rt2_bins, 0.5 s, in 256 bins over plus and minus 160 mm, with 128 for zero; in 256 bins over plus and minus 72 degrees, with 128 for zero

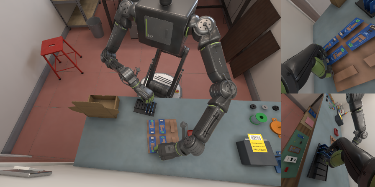R 405 83 48, 31 17 -94, -15 98 12, 11, tips 15 28 124, 15 64 125, 7 43 70, -10 41 61, -21 39 55. L 613 292 12, 11 3 -99, -49 87 -3, 19, tips 17 -22 106, 17 -69 108, 6 -43 74, -10 -40 65, -21 -39 59. Base. Camera 691 263 813, -37 -28 -88, -48 87 -8

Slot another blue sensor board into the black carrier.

0 152 117 154 100 106 174 241 128 132 128 128 124 128 128 128 130 128 129 130 127 128 131 128 128 156 128 128 128 246 128 127 127 129 130 127 128 128 126 128 128 126 129 128 126 128 128 128
